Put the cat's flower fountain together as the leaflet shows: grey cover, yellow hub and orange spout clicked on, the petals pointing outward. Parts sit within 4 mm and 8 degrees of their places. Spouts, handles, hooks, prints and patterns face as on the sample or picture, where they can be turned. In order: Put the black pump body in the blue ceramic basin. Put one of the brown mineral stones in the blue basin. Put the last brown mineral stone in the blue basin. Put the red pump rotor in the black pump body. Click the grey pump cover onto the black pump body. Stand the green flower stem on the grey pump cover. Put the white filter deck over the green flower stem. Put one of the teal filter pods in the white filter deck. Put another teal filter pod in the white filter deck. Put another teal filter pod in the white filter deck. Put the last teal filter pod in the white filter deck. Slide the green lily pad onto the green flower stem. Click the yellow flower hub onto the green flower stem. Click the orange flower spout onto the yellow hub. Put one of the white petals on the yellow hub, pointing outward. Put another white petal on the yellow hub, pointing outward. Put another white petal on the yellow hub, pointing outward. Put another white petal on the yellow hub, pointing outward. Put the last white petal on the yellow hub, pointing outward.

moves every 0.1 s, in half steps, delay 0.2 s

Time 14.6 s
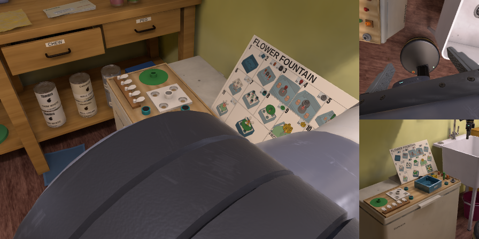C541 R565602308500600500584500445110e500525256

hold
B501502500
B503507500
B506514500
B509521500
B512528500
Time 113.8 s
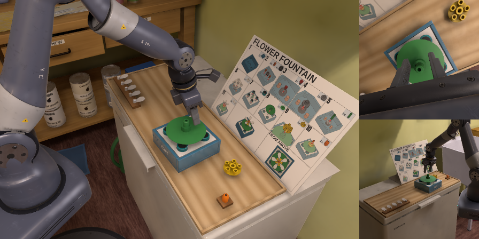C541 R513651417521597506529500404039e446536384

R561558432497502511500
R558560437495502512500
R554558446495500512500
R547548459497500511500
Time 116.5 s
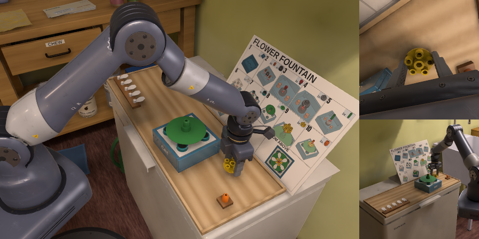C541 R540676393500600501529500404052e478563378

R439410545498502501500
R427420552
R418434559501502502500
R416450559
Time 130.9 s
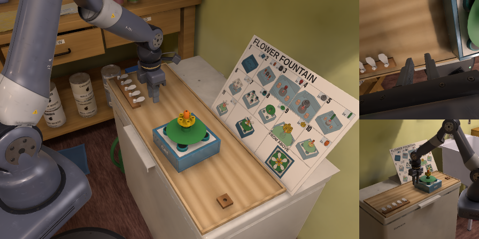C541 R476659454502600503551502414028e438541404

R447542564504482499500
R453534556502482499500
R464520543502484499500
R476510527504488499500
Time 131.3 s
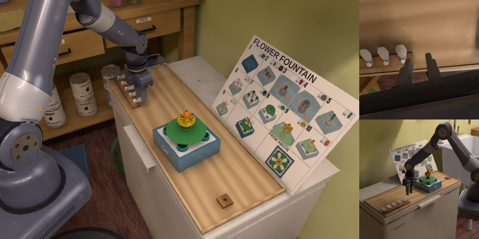C541 R464671469502600505562503422028e435549417

R489502511502492499500
hold
hold
hold
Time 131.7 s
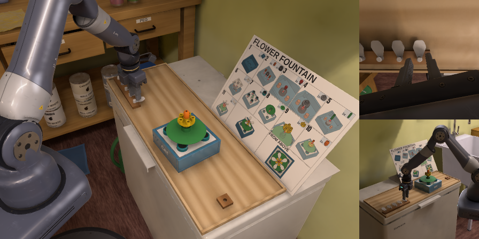C541 R458674476503600506569503428028e433552421

hold
hold
R501498498
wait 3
R499510498
R499522498502498499500
R500522500
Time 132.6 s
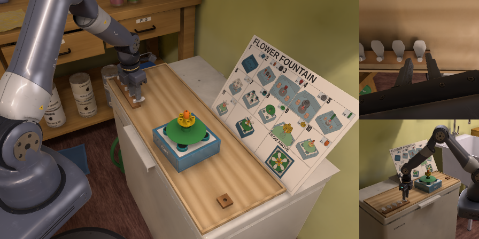C541 R458674476502600506570503428028e433552421

R500514500500498500479
hold
hold
R501498498
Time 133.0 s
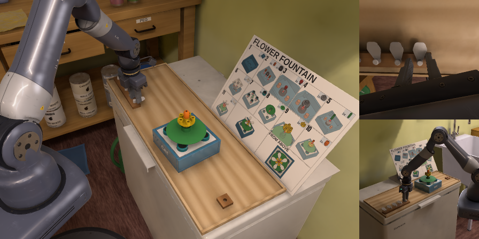C541 R458678476502600507570503429024e434554423

hold
hold
hold
R499482498
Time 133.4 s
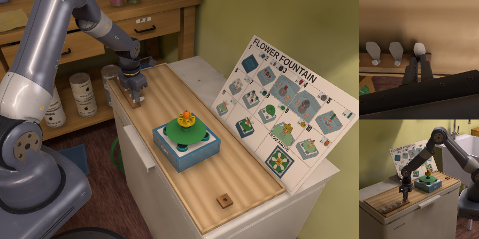C541 R458678476502600507571503429009e434554423

R501466496500504500500
R506456484500520500500
R515456471502536499500
R520456459501552498500
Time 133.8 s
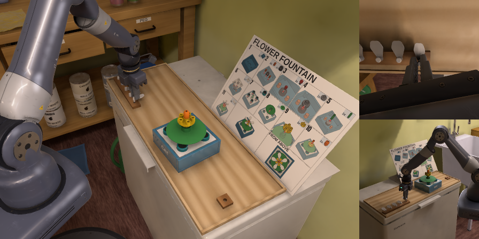C541 R458674476503600507568503427008e433552422

R527456452499566498500
R527458447499570498500
R529460445499570496500
R529462445499570496500
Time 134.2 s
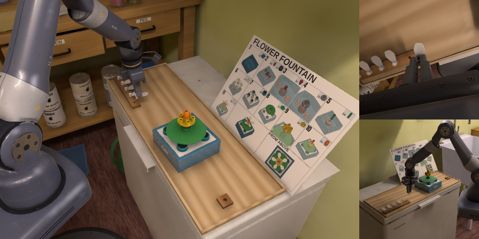C541 R463664467506600505532503405008e432545413

R531464444499570496500
R530464442497570497500
R530466442498570499500
R531468444498572499500
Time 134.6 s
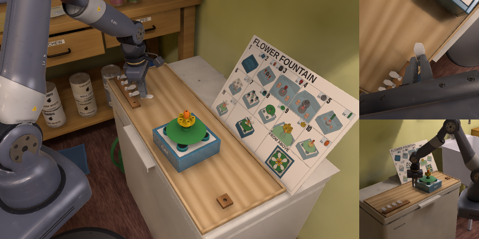C541 R470656455510599500479502402008e431539404

R533468444498572499500
R533470444497568497500
R534472441497570497500
R537474443498572499500
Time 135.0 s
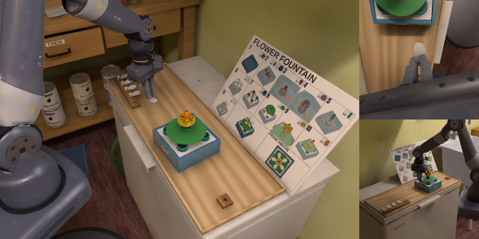C541 R477649443509599493432501427008e432535397

R537476445498570501500
R539478444496570501500
R539482444496570499500
R542490448496570499500
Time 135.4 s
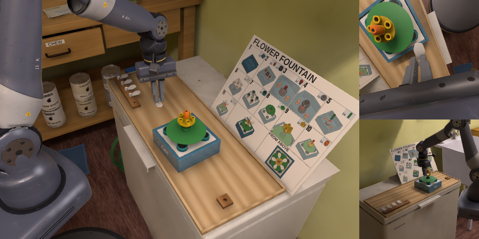C541 R485643430504599487404501473008e434533391

R543494451496570501500
R541500458498570501500
R536504466498568501500
R529508478498560501500
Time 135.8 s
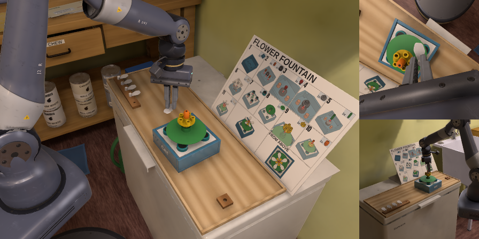C541 R494641419496599485404500527008e440534387

R520506489498550501500
R507504494498528501500
hold
hold
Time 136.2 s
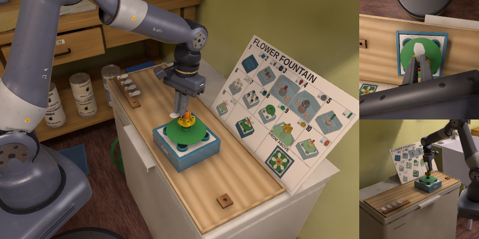C541 R500643415489599487423500564008e446537386

hold
R500498500
hold
R499504498
R498510499
R498510499
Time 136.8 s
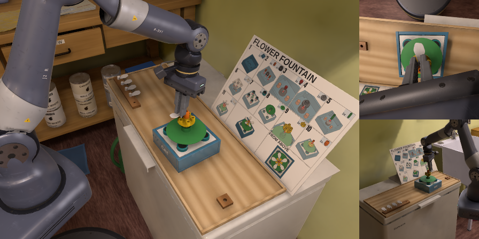C541 R500643415489598487424500565008e447537386

R499508498
R499508498
R499510498
R500510500
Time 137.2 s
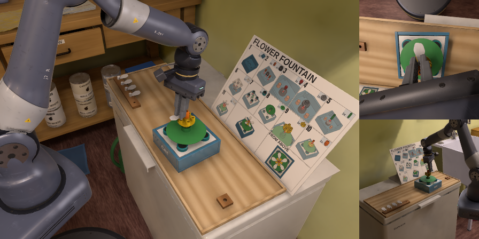C541 R500645415489598487424500565008e448538387

R500510500
R499512498
R499512498
R500510500
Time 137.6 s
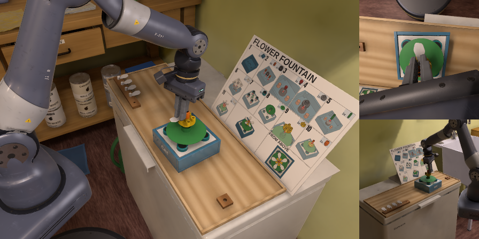C541 R500647415489598487424500565008e448539387

R500506500
hold
hold
R499502498500500500507
R499500498
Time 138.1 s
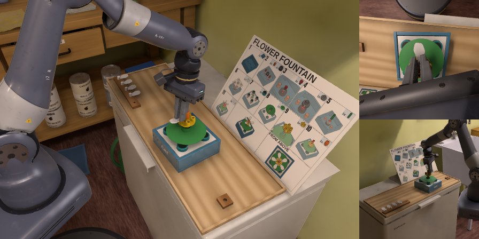C541 R500648415489598487424500565008e449539388

R500498500
R500496500
R500492500
R498484501502498499500
